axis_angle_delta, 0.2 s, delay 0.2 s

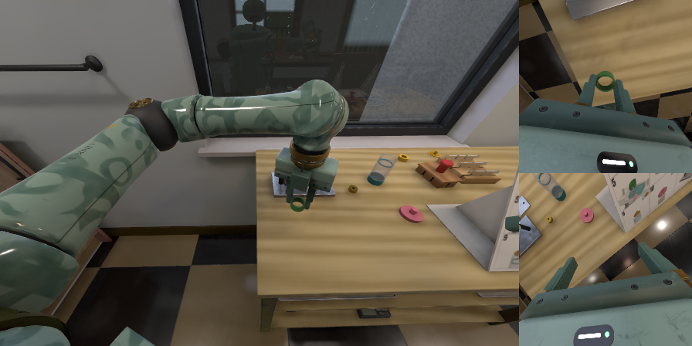R 470 -327 216, 49 -3 -87, -9 -100 -1, 110. L 484 42 121, 0 -2 -100, -7 -100 2, 32. Base. Camera 209 31 438, 69 28 -67, 37 -93 0

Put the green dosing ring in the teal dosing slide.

right position: 0.0 0.0 0.0
left position: 9.5 1.1 2.3; rotation: -0.03 -0.05 1.00 6.1; gripper: 0.0
base: 0.0 0.0 0.0
